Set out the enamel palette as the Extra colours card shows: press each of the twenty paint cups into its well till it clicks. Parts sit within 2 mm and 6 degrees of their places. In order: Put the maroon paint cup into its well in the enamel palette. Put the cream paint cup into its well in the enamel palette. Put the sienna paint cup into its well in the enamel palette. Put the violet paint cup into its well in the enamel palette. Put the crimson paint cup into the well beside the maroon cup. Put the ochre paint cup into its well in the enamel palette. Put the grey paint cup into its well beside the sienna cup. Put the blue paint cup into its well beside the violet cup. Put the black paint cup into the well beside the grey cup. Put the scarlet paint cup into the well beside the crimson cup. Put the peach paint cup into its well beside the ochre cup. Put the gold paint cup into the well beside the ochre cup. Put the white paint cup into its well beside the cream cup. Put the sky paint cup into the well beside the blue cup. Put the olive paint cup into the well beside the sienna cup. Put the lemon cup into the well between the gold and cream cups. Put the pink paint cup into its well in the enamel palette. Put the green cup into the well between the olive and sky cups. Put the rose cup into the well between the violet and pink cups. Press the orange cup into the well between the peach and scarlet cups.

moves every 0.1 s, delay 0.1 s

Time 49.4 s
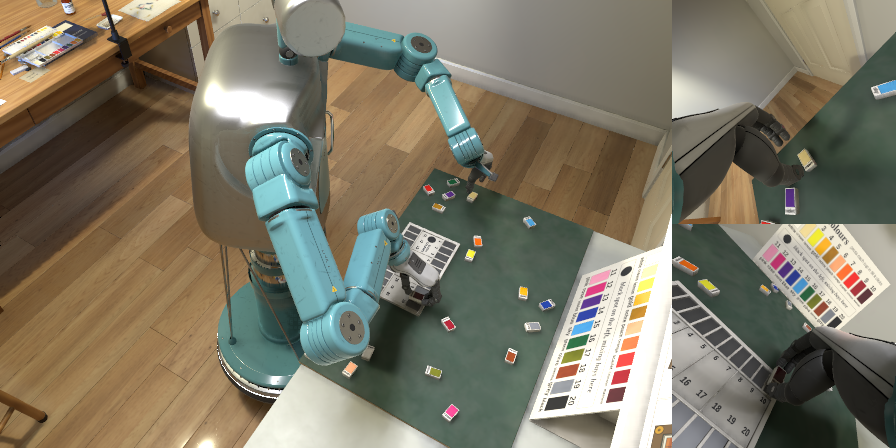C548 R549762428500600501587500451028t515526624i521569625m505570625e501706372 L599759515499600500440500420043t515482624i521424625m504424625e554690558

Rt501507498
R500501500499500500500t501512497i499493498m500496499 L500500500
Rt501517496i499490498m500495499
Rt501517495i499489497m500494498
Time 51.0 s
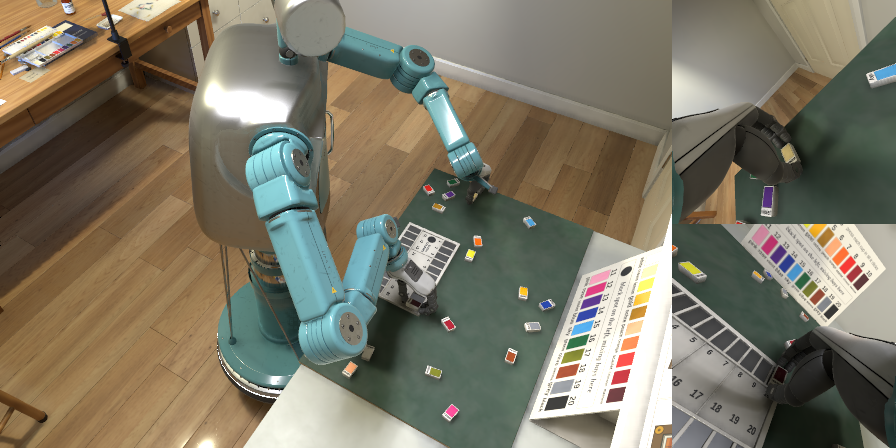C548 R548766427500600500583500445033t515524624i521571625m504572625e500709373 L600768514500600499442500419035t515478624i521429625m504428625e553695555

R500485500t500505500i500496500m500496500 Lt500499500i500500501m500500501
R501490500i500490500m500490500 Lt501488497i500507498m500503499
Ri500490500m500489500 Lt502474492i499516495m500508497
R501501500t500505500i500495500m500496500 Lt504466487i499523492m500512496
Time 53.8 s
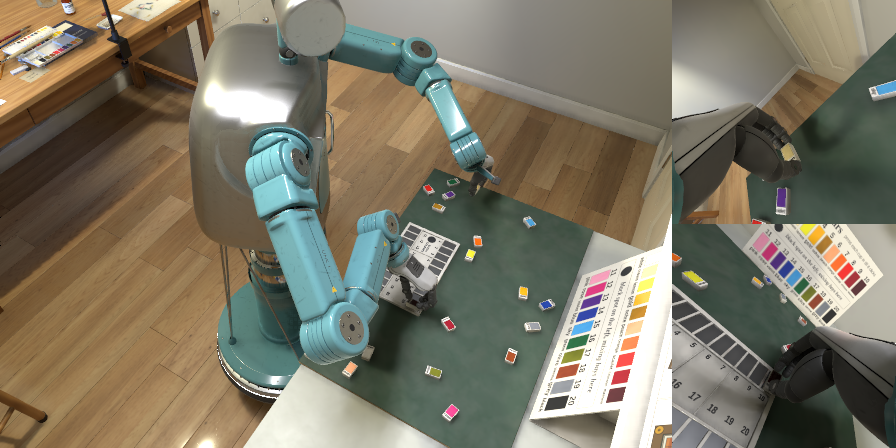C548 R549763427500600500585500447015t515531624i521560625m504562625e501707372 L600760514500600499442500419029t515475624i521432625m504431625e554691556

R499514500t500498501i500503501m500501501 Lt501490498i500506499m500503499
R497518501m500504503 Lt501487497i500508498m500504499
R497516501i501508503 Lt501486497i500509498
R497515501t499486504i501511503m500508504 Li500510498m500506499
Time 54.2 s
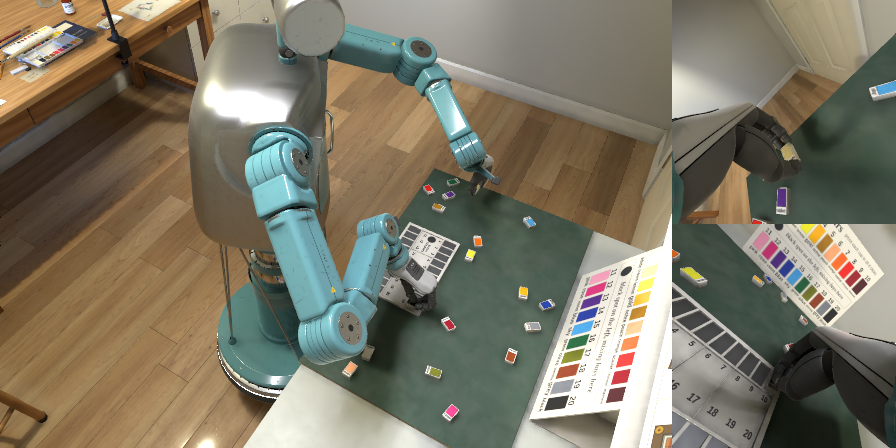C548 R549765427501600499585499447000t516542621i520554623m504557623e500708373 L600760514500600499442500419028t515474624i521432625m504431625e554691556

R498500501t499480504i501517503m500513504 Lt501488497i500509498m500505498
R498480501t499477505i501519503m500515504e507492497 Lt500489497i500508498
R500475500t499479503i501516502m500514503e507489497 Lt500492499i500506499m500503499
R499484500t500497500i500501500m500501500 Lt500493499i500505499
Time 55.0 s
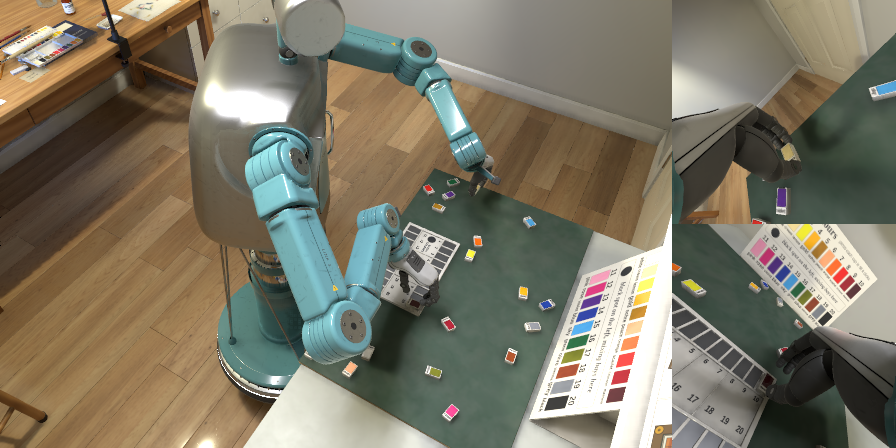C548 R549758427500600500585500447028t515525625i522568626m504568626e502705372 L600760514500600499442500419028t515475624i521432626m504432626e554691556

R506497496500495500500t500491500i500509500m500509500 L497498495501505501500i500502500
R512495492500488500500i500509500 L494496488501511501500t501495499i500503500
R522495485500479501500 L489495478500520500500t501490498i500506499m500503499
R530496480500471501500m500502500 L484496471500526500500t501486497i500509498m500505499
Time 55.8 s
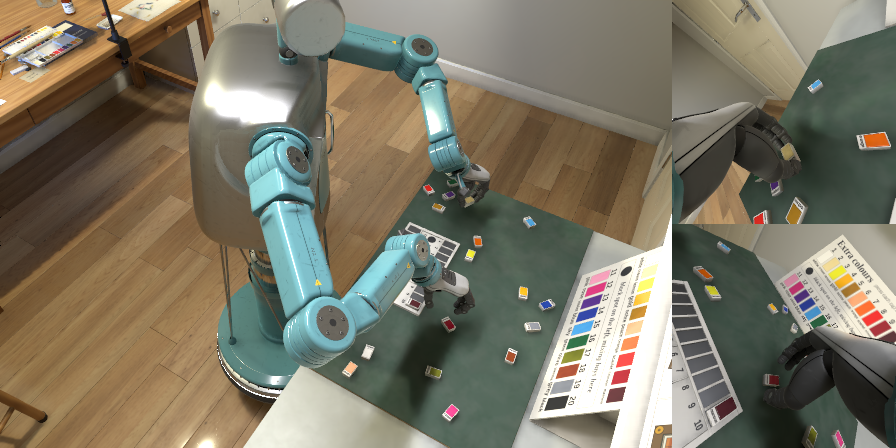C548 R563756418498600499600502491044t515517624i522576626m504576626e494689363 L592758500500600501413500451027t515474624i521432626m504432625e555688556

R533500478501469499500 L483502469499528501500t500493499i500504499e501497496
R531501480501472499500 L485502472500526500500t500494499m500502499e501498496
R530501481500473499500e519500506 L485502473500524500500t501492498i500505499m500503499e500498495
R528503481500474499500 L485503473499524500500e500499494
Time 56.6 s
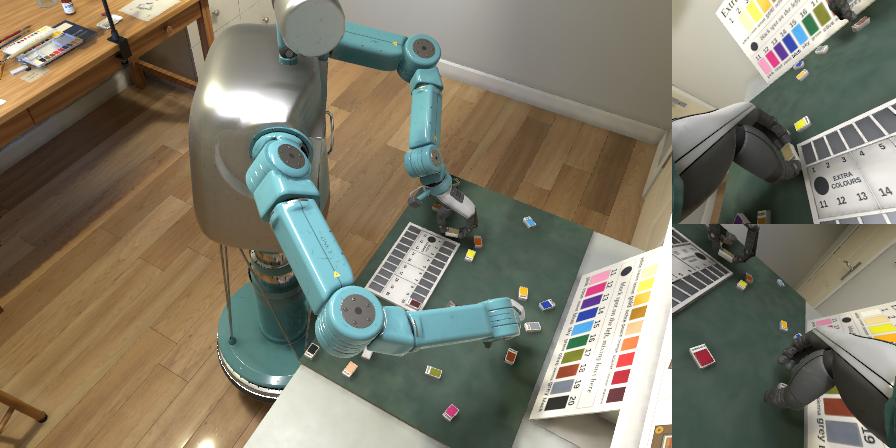C548 R590757399499600500569501573044t515517624i522577626m504576626e509690368 L577760473500600500405500532028t515475624i521432625m504432625e555686550

R516506490500484499500 L491506484500514501500
R508504494499492500500 L495504492499507501500t500488498
L498502497499503500500
hold
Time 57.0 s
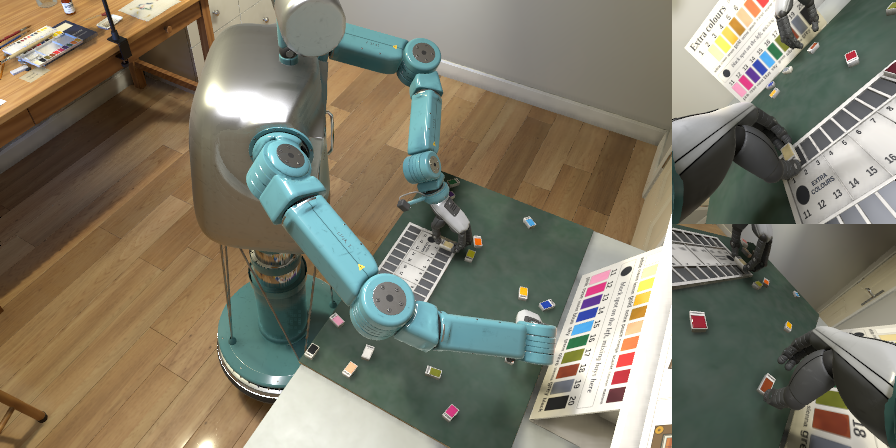C548 R598760394500600501548500588044t515517624i522577626m504576626e521694378 L573762466499600500415499553027t515475624i521432625m504432625e555687548

Lt501491498i500506499m500503499
R500500499500500500500 Lt501493498i500504499m500502499
Lt500495499i500503500m500502500
Lt500496499i500503499
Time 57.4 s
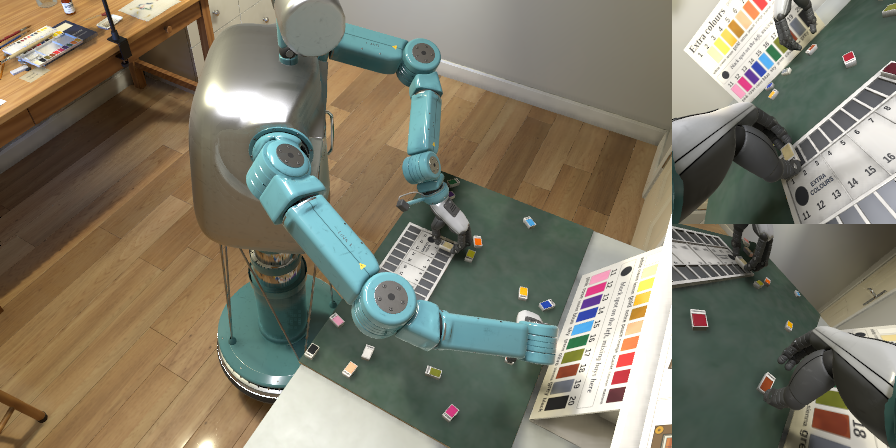C548 R598760394499600500548501588044t515517624i522577626m504576626e522694378 L573762466500600500416500554028t515475624i521432625m504432625e555687548

R500502500 L500501500t500495499
R499508500 L501504500
R499513500 L501507500500499500500
R499515500500500499500 L501508500t500493499i500504499
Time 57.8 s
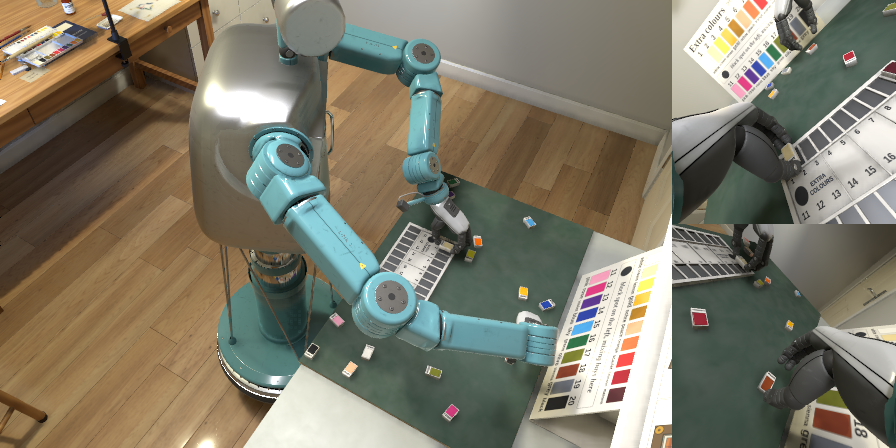C548 R598761394499600500548500588044t515517624i522577626m504576626e522695378 L573763466500600500415500553028t515475624i521432625m504432626e555687548

R500513500 L500507499t500496499i500503499m500501499
R500510499 L500505499t500499500i500501500m500501500
R500507500t500505500i500494500m500495500 L500503500t500501500i500499500m500499500
R500504500t500506500m500494500 Lt500502500i500498500m500498500
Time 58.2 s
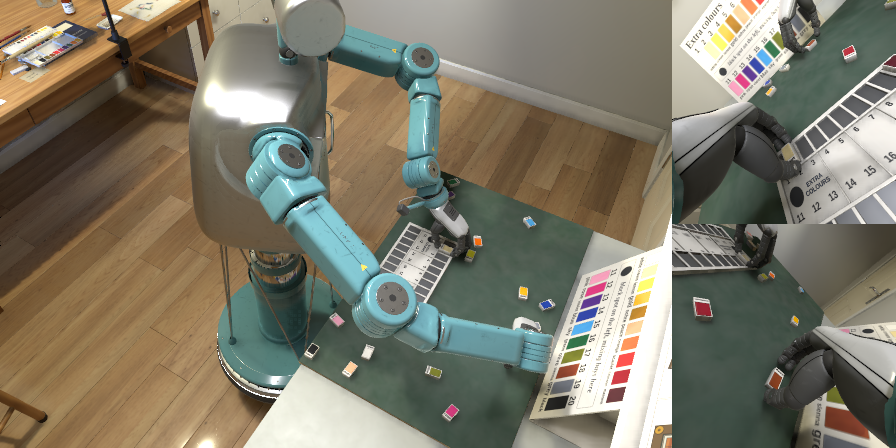C548 R597766394500600500548500588044t515517624i522577626m504576626e522697380 L573766466500600500415500553029t515476624i521432625m504432625e554689547

R500503500i500493500 Lt500502500i500497500m500497500
Rt500505500i500495500m500495500 Lt500502500i500497500m500496501
Rt500506499i499494499m500497499 L500498500t500504500i500496500m500494501
Rt501518496i499487497m500493498 L500489500t500503500m500493501
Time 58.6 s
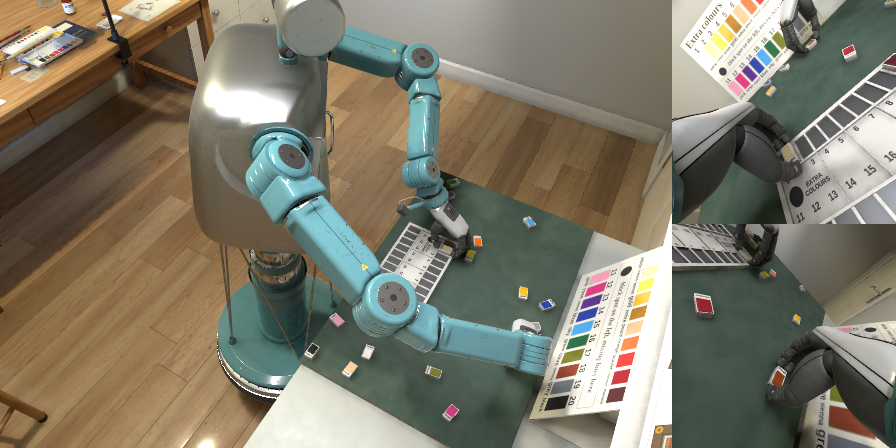C548 R597768394500600500548500588032t515523624i522569626m504570626e522698381 L573766466500600500415500553033t515478624i521429625m504431625e554689547

Rt502524493i499484495m500492497 L500485500t500494500i500505500m500505500e503488500
Rt502520494i500486496m500494498 L501490500t501488500i500511500m500509499
Rt502517495i500488496 L501498500t501496500i500502500m500502499
Rt501512497i500491498m500495499 L500501500t501486497i500508498m500505498
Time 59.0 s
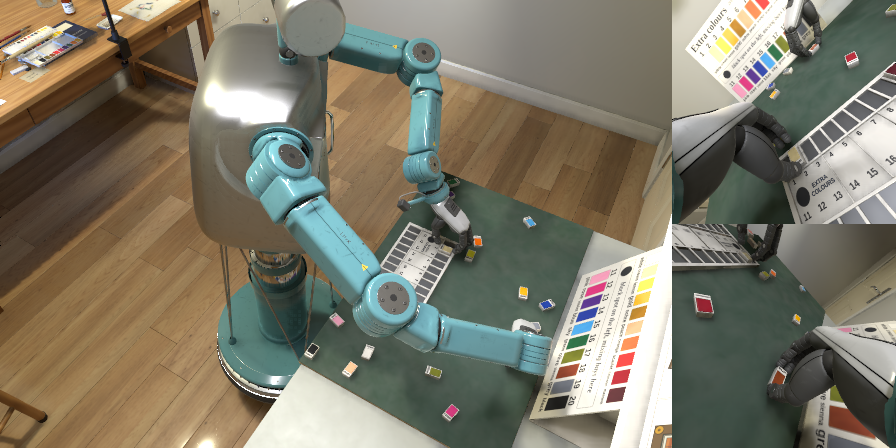C548 R597768394500600500548500588027t515526624i521567625m504568625e522698381 L573762466500600500415500553029t515475624i521432625m504431626e555686548

R500499500t501509498i499493498m500496499 L500502500t500498500i500503500m500504500
R500497500t501508498m500497499 L500502500t500497500m500504500
R500494500t501507499i499494499 L500504500i500501501m500503501
R500492501t501506499i500495499m500498500 L500509500t501492498i500505498m500503499
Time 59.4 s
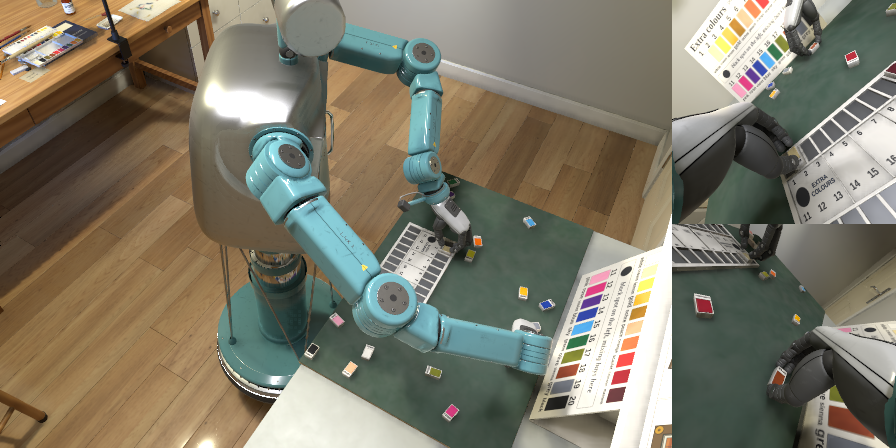C548 R597767394500600500548500588028t515525624i521567625m504568625e522698380 L573763466500600500415500553017t515468624i521437625m504436625e555687548

R500491500t501507499 L500512500t500501500i500501500m500501500
R500490500t500507499 L499514500t500496499i500503499m500501500
R501490500t500506499i500496499 L499516501501500500500t501494499
R501492500t500504499i500497499m500499499 L499516502i500502500m500500501
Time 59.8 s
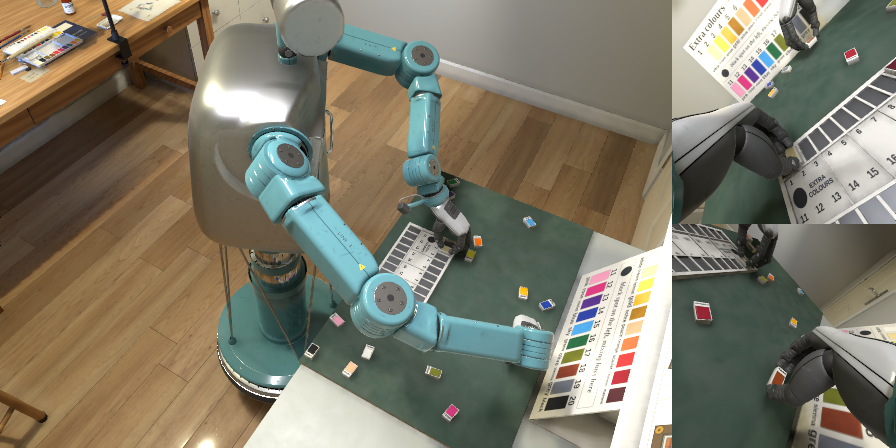C548 R597763394500600500548500588028t515524624i521567626m504568626e521696379 L574764466500600499415501553016t515470624i521440625m504438624e555688547

R502494499t500503499i500498499 L499508502
R502496499 L499489502t501496499i500499500m500498501e503490503
R501497499t500506499i500497500 L499476501t501501500i500496500m500497501e504482504
Rt501510498i500494499m500497499 L499478500t500506500i500495500m500496501
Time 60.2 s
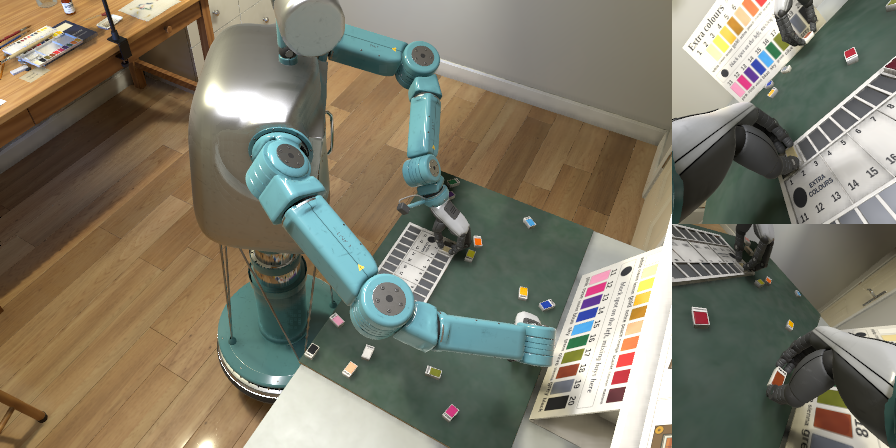C548 R598761394500600500548500588029t515524624i521567625m504568625e521695378 L573763466500600501415500553013t515467624i521439625m504438624e555687547

R499498500t501516497i499490498m500495499 L499491500t500506501
Rt502517496i499489497
Rt501514497i499491497
Rt501509498i500493498m500497499 Lt500501500i500498500m500498500
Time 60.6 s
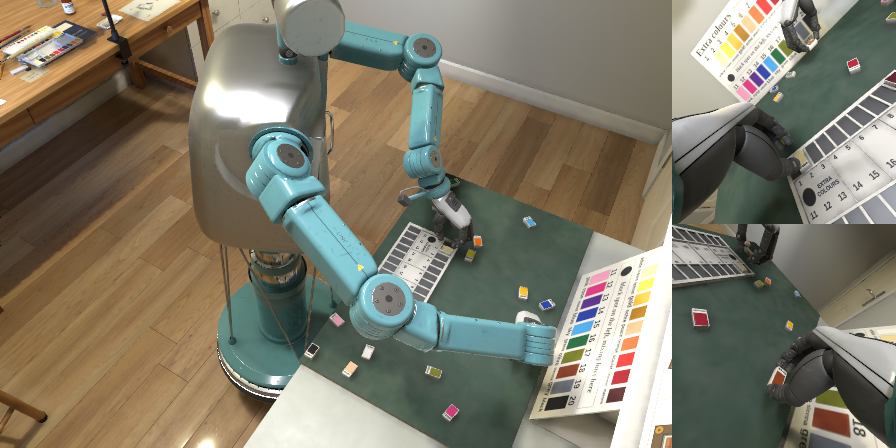C548 R597760394500600500548500588027t515525624i521567626m504568625e521695378 L573758466500600500415500553023t515472624i521434625m504434625e556684548

R496498503500498500500t500506499i500495499m500498499 L502499503499504500500t500507500i500493500m500493500
R492496508501494501500t500505499i500496499 L505498506499508500500t500510500i500490500m500490500
R482494516500488501500t500504499 L510497514500517500500
R473493524500482500500i500497499m500499500e488493488 L514497520500526501500
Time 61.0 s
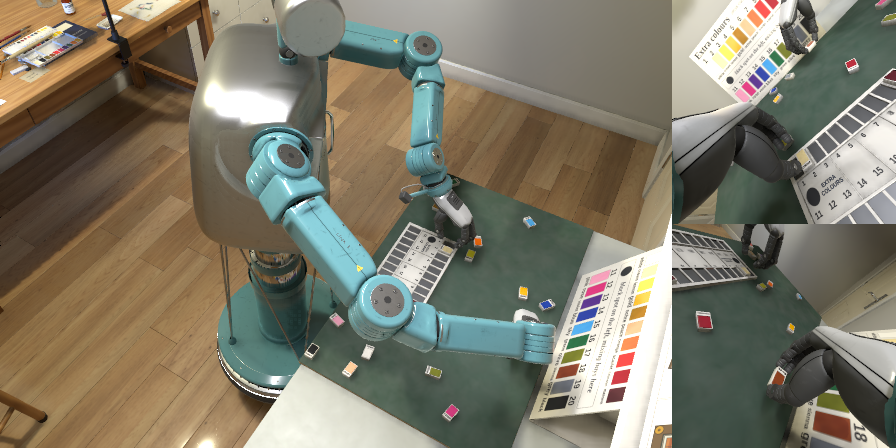C548 R596759395500600500544500590028t515524624i521567625m504568625e520694377 L574757467500600500418500557034t515478624i521429625m504428625e556683550

R466494528500478500500t501506499i500496499 L516497524500531501500
R465495529501477500500t501509498i500495499m500498500 L516497525500533500500e500480523
R469497526501479501500t501513497i500492498m500496499 L515498523499529500500e499481516
R474498522501482501500t501512498 L512498519499524500500e499489511
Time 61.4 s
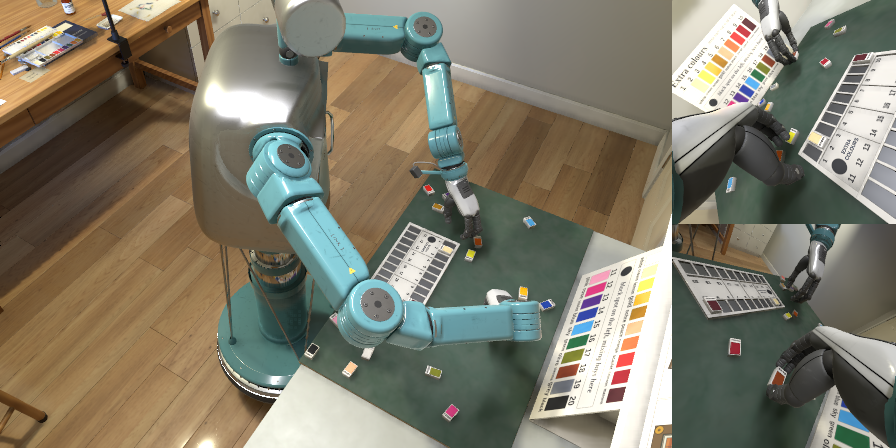C548 R583757406500600500517500599029t515524624i521567625m504568625e515692372 L580756476500600501448499586043t515482624i521424625m504424625e557675561

R476499520500484500500t501511498 L510499516500522499500e498508513
R474500521500483500500t501510498i499493499 L508500518500524500500e494531521
R471500525500481501500t500508498i499494499m500497499 L507501522500528500500e492540520
R468500528500479501500t500506499i500496499m500498499 L506502526500531500500
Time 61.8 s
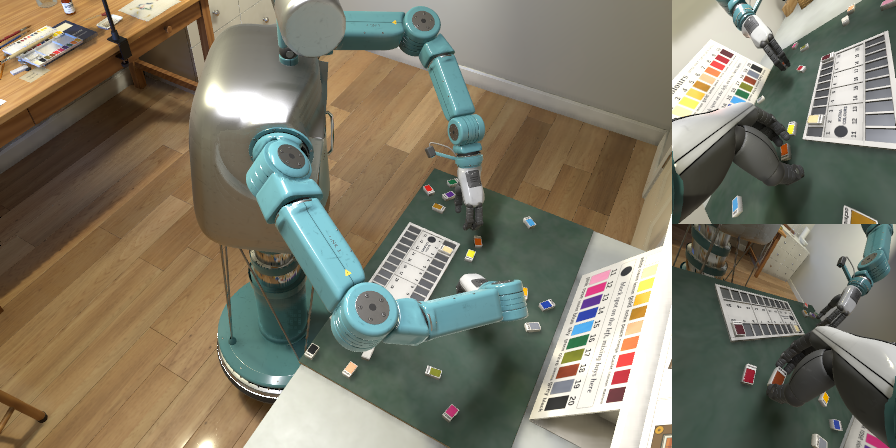C548 R572756415500600500491500600028t515525624i521567625m504568625e513692371 L585755484500600500480500598043t515483624i521424625m504424625e556678567

R466501529501477500500t500504499 L504502527500533500500
R465502530501476500500t500504499i500497499m501499499 L501501528500534500500
R464504531500475501500 L498503528500535500500
R464505531500476501500t501508499i500496499 L497504529500535500500
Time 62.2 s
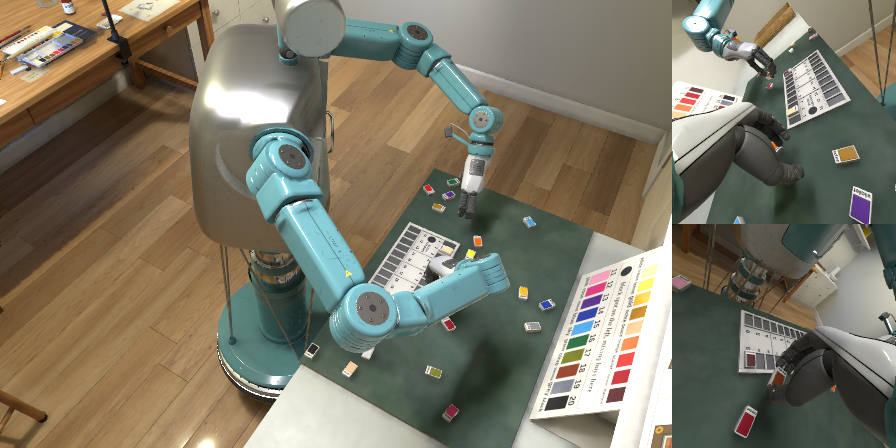C548 R559756428501600500460500592029t515524624i521567625m504568625e513693372 L587756495500600500526500597044t515483624i521424625m504424625e553689571

R464505530500476500500t501512498i500493499m500497500 L495504529500535500500e502501488
R464506530500476500500t501515497i500491498m500495499 L493505529501534499500e503498489
R465508530501477501500t501513497 L492506529501534499500e502498490
R469509526501480501500t501509498i499493498m500496499 L492506527501530499500
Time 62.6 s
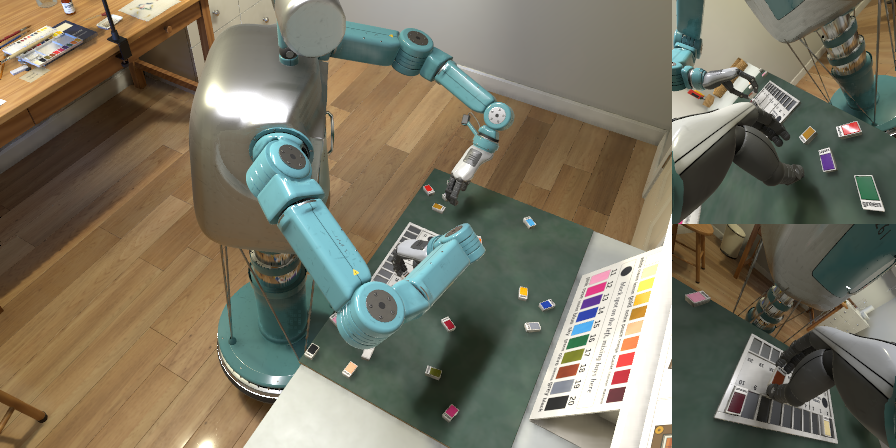C548 R544758441501600500430501572028t515525624i522567626m504568625e517697375 L585758507500600499569501573044t515483624i521424625m504424625e553691567

R479508519500485500500t501507498i499495498m500497499 L494505519501522500500
R488506511500491500500t501505499i499496499m500498499e508503508 L497504511502513500500
R495503504t501504499i500497499 L499503504
Rt501507499i500496500 L500501501
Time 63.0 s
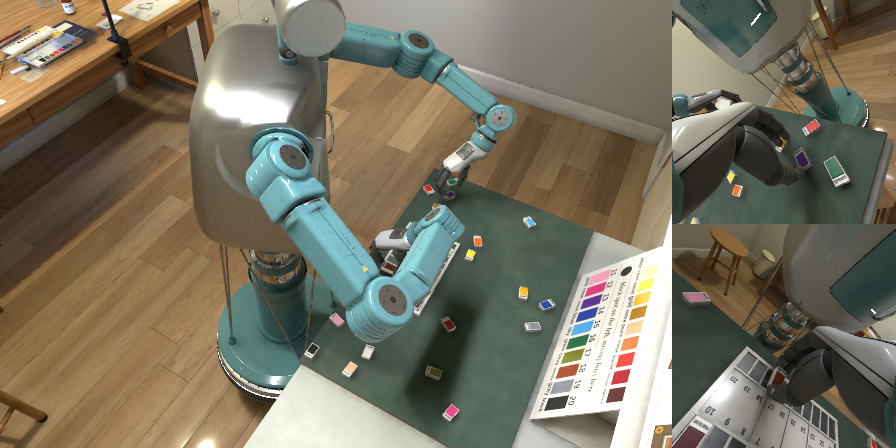C548 R534762449500600500416500555028t515525624i521567625m504568625e521701380 L583759515499600499588501548044t515483624i521424625m504424625e554691565

R499500500t500510498i500494499m500497499
Rt500511498i500493499
Rt500508498i500494498
R499503499t501506499i500495499m500498500 L500505500
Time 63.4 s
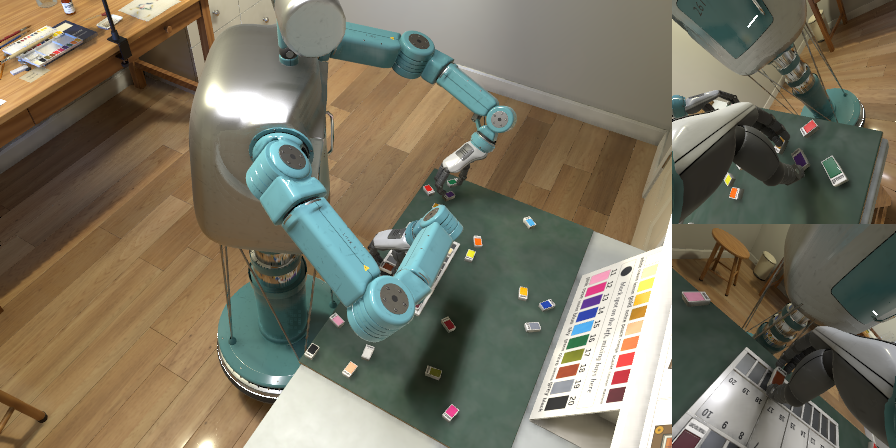C548 R534762450500600501416500554028t515525624i521567626m504568625e521700380 L583760516500600500589500546044t515483624i521424625m504424625e554691564

R498508499499499500500t501505499i500496499 L499510499
R498510499t501506499 L499513499
R500508500t500505499i499497499 L500513500
R500505500t500502500i500499500m500499500 L500512500
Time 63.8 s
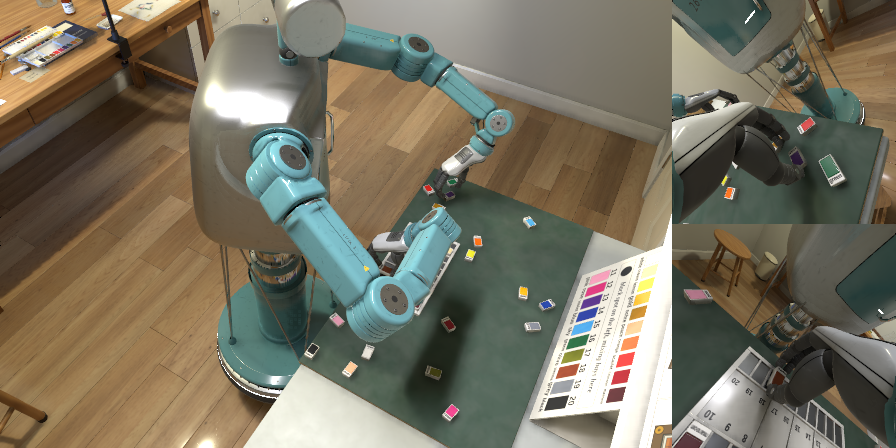C548 R533764449500600500415500553028t515524624i522567626m504568626e521702381 L582763516499600500589500546044t515483624i521424625m504424625e553693563

R500503500t500499500i500501500m500501500 L500509500t500497500i500501500m500502500
R500502500t500499500 L500505500t500493500i500504500m500505500
Rt500498500i500502500m500502500 L500503500t500494500
Rt500498500i500502500m500503500 L500502500t500495500i500504500m500505500
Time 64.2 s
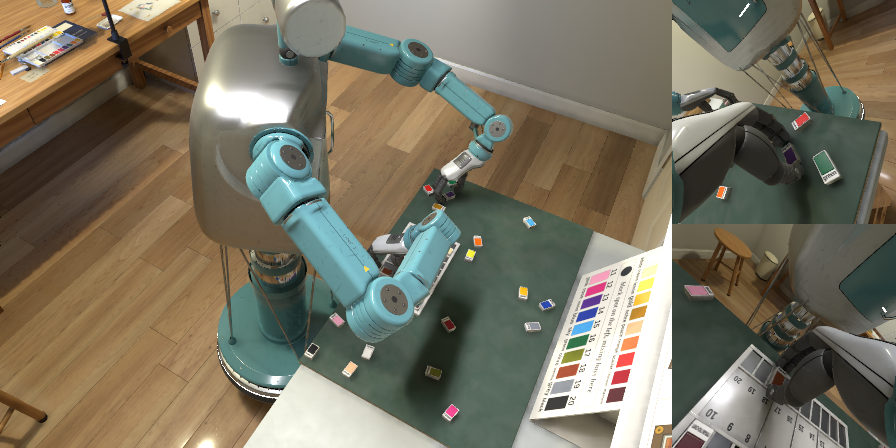C548 R533766449500600500415500553031t515523624i522568626m504569626e521702381 L582767516500600500589500546040t515480624i521425625m504426625e553695561

R500500500t500496500i500505500m500506500 Lt500497500i500504500m500504500
R500493500t500497500i500505500m500507500 Li500504500
R500485500t500503500i500497500m500499500 Lt501490498i500506499m500503499
R500487500t500510500i500494500m500490500 Lt502476492i499513496m500507497
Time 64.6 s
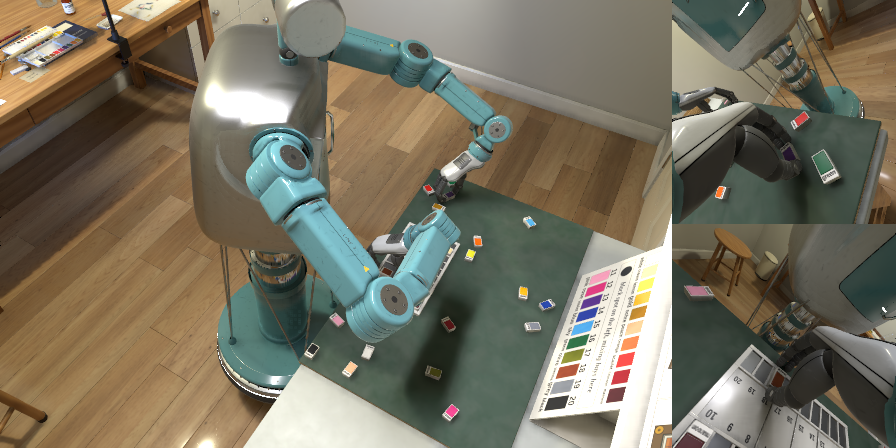C548 R533765449500600500415500553039t515520624i522573626m504574625e521702381 L582768516500600500589500546030t515476625i521430625m504431625e553695561

Rt500512500m500488500 Lt503469488i499518494m501510496
R500501500t500505500i500493500m500495500 Lt502475491i499515495m501509497
R501502500t500504500i500494500m500496500 Lt501478493i500515496
R500502500t501506498i499494498m500497499 L500498500t501480494i500514497
